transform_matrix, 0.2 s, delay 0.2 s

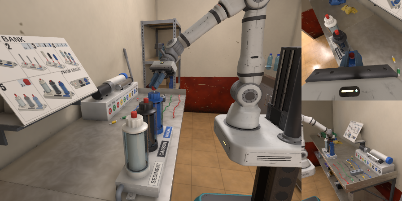R 488 110 251, 42 62 -67, 82 -58 -2, 17. Base. Camera 431 832 413, 9 -95 -30, -100 -9 -3
matrix: 0.396 0.818 0.419 0.488 0.535 -0.576 0.618 0.110 0.746 -0.021 -0.665 0.251; gripper: 0.017
base: 0.000 0.000 0.000

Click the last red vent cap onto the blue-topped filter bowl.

matrix: 0.395 0.818 0.419 0.488 0.539 -0.575 0.615 0.110 0.744 -0.017 -0.668 0.237; gripper: 0.000
